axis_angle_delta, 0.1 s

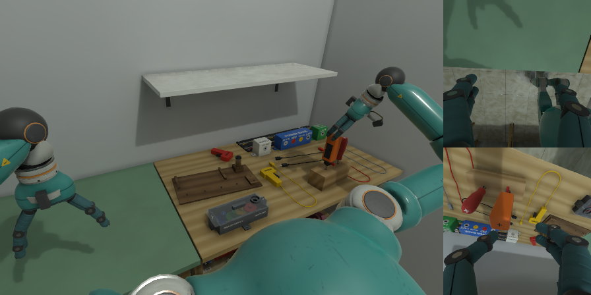R 411 -504 261, 46 9 -88, -31 95 -7, 62, tips 0 -40 145, 12 38 147, -12 39 147. L 361 361 221, 0 0 -100, 0 -100 0, 126, tips 0 75 145, 12 -74 147, -12 -74 147. Base. Camera -94 239 617, 78 -41 -48, -46 -89 2

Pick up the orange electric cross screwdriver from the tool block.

right position: -1.2 -3.2 -1.1; rotation: 0.49 -0.19 -0.85 7.2; gripper: 6.2; thumb: 0.0 0.0 0.0; index: 0.0 0.0 0.0; middle: 0.0 0.0 0.0
left position: 0.0 0.0 0.0
base: 0.0 0.0 0.0
